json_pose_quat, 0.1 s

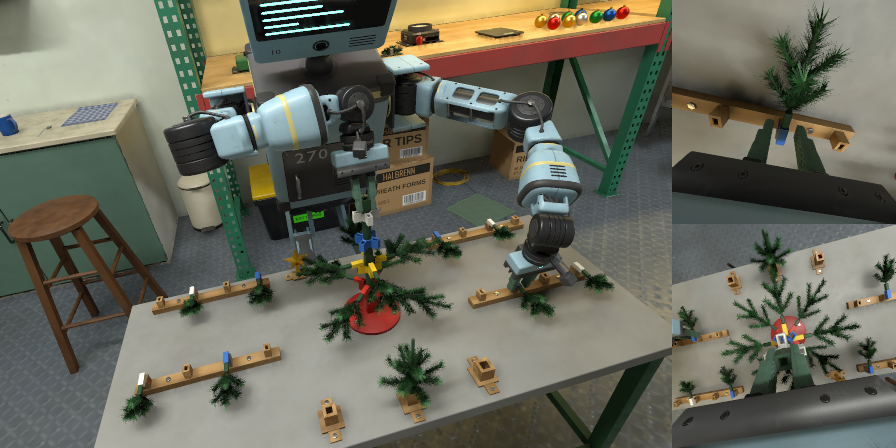R 431 8 335, 25 0 -97, 1 -100 0, 19. L 505 377 55, -25 0 -97, 1 -100 0, 30. Base. Camera 1113 -186 769, -82 15 -56, 24 97 -9
{"right": {"position": [0.431, 0.008, 0.335], "rotation": [0.001, 0.992, 0.004, 0.128], "gripper": 0.019}, "left": {"position": [0.505, 0.377, 0.055], "rotation": [0.001, 0.992, 0.003, -0.127], "gripper": 0.030}, "base": [0.000, 0.000, 0.000]}

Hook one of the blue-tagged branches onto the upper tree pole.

{"right": {"position": [0.431, 0.008, 0.334], "rotation": [0.001, 0.992, 0.004, 0.127], "gripper": 0.000}, "left": {"position": [0.506, 0.377, 0.055], "rotation": [0.002, 0.992, 0.003, -0.129]}}
